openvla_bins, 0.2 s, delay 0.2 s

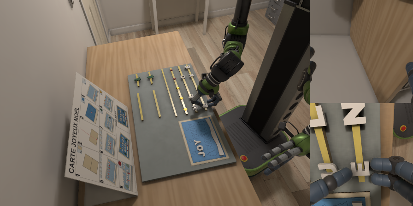R 228 11 957, 6 65 75, 98 -17 7, 22, tips 0 -20 130, 12 19 130, -12 19 131. L 342 190 631, -81 58 6, 40 48 79, 126, tips 0 75 145, 12 -74 147, -12 -74 147. Base. Camera 776, -9 -65 -76

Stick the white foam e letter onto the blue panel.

128 128 128 128 128 128 27 128 132 128 128 124 128 128 124 128 128 128 128 128 128 128 255 128 128 128 128 128 128 128 128 128 128 128 128
